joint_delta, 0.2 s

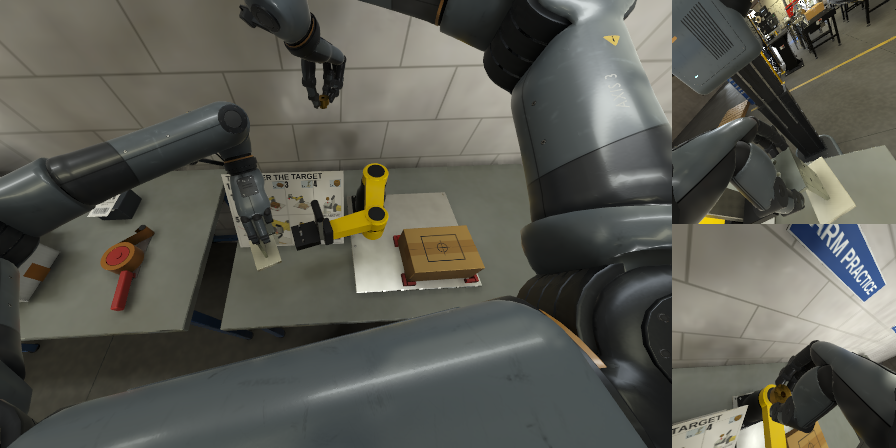R joints 100 43 -80 71 -111 100 -83, 646 -102 537, 0 0 -100, 60 -80 0, 22, tips 16 25 124, 25 63 125, 6 63 124, -14 43 57. L joints 67 52 -66 104 118 -100 -100, 434 110 365, -3 4 -100, 98 20 -2, 58, tips 17 -9 124, 27 -83 125, 6 -83 125, -14 -43 56. Torso joints 828. Base. Head -13 58. Camera 118 -15 828, 52 -12 -85, -22 -98 0

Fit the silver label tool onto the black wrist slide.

R501500500501500501501485t501511497i499493498m500497499r500500500 L515429481478478490487485t502469495i499516498m500516497r500500500 B500500500
